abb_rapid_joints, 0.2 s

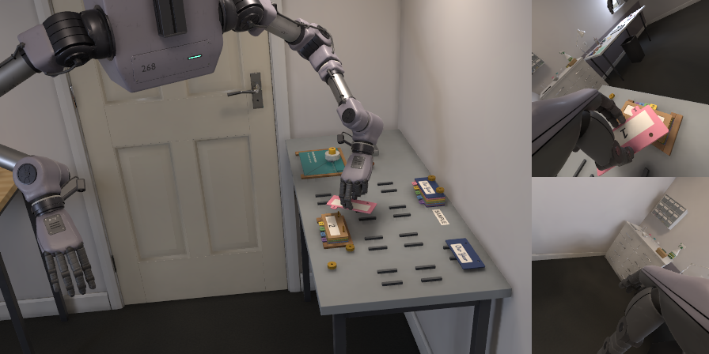R joints -49 58 135 5 -47 54, 304 -370 1028, 0 0 -100, 100 0 0, 96, tips 15 -12 123, 26 105 124, 5 106 125, -16 106 122, -40 102 103. L joints -39 58 107 89 -40 -71, 240 417 890, 0 0 -100, -50 87 0, 41, tips 14 -19 124, 23 -74 125, 5 -77 126, -12 -42 56, -28 -40 51. Torso joints 707. Base. Camera 1374 -513 1709, -78 45 -45, 53 84 -8
T_ROB_R: MoveAbsJ [-48.7,57.6,134.7,4.9,-47.1,54.2], vmax, fine, tool0;
T_ROB_R: g_MoveTo 96.0;
T_ROB_R: Set_thumb [15.0,-12.1,123.1];
T_ROB_R: Set_index [25.9,105.4,124.4];
T_ROB_R: Set_middle [5.0,106.3,125.3];
T_ROB_R: Set_ring [-16.1,106.2,121.7];
T_ROB_R: Set_little [-39.7,102.0,103.2];
T_ROB_L: MoveAbsJ [-38.8,57.6,106.5,89.1,-40.1,-70.9], vmax, fine, tool0;
T_ROB_L: g_MoveTo 41.1;
T_ROB_L: Set_thumb [14.1,-19.1,124.1];
T_ROB_L: Set_index [22.9,-73.9,125.2];
T_ROB_L: Set_middle [5.0,-76.6,125.7];
T_ROB_L: Set_ring [-11.7,-41.9,56.3];
T_ROB_L: Set_little [-27.6,-39.6,51.1];
Set_torso [706.6];
Set_base [0.0,0.0,0.0];

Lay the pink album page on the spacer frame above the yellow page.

T_ROB_R: MoveAbsJ [-48.8,57.8,134.6,4.9,-47.0,54.4], vmax, fine, tool0;
T_ROB_L: MoveAbsJ [-32.1,51.8,106.5,85.6,-57.4,-82.0], vmax, fine, tool0;
T_ROB_L: g_MoveTo 26.5;
T_ROB_L: Set_thumb [15.8,-35.0,121.1];
T_ROB_L: Set_index [22.9,-68.0,124.2];
T_ROB_L: Set_middle [5.0,-67.6,123.6];
T_ROB_L: Set_ring [-11.5,-41.5,57.1];
T_ROB_L: Set_little [-27.3,-39.3,51.9];
Set_base [0.0,-0.1,0.0];
